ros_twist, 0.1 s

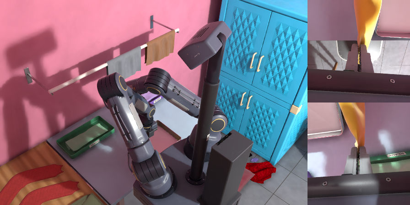R 481 -6 185, 0 1 -100, 6 100 1, 3. L 295 5 183, 0 1 -100, -6 -100 -1, 3. Base. Camera -489 720 1351, 55 -53 -65, -69 -73 2

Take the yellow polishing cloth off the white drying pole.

right_twist: {linear: {x: 0.000, y: -0.021, z: -0.049}, angular: {x: 0.05, y: -0.04, z: 0.18}}
right_gripper: {position: 0.005}
left_twist: {linear: {x: 0.002, y: -0.041, z: -0.052}, angular: {x: -0.01, y: -0.07, z: 0.15}}
left_gripper: {position: 0.004}
cmd_vel: {linear: {x: 0.000, y: 0.000}, angular: {z: 0.00}}
